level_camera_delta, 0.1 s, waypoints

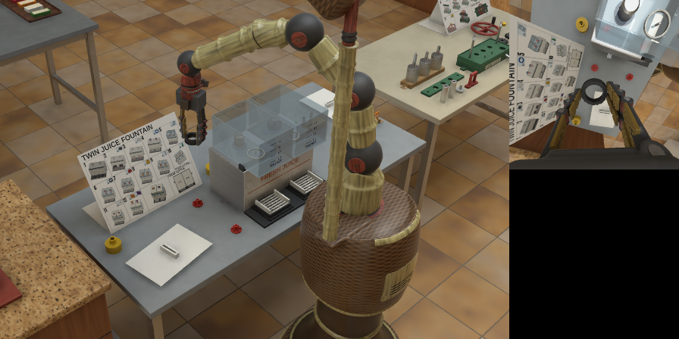R -202 1294 1888, -2 100 0, 89 2 -45, 53. Base. Camera 1616, 1 61 79, 100 -1 0

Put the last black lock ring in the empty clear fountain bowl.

R570430560501441498490 B500501500
